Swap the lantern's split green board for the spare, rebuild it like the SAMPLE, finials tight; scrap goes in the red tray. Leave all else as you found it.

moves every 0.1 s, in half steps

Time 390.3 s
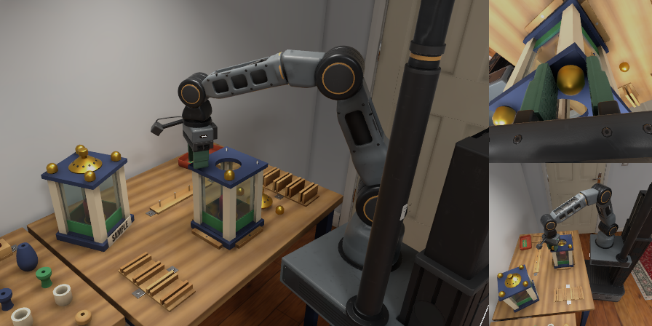C528 R473631493500600500451500587033e552562469

R500500500502378501500
R500500500502378501500
R500500500500378500500
R500500500500380500500
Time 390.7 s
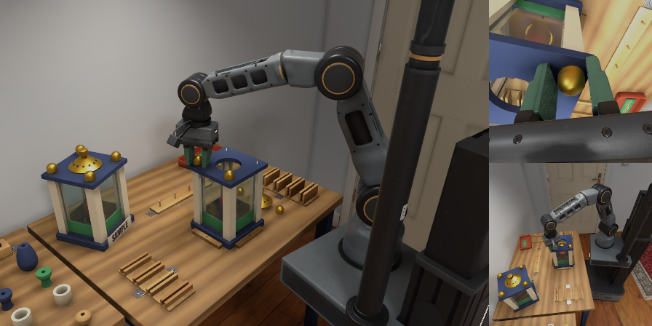C528 R473631493500600500401500515033e552562469

R500500500500380500500
R502500501500380500500
R500500500499378502500
R500500500499378502500
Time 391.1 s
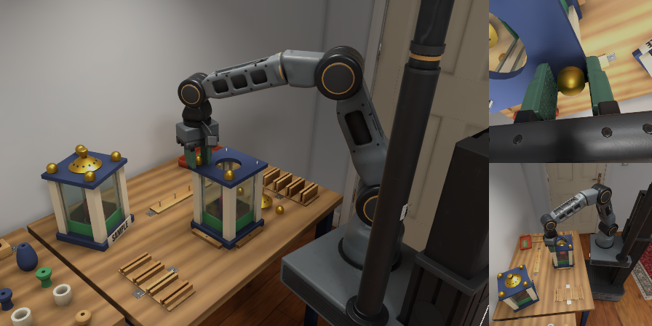C528 R473631493500600499426500433033e552562469

R500500500502380501500
R500500500502380501500
R500500500502378501500
R502500501500378500500
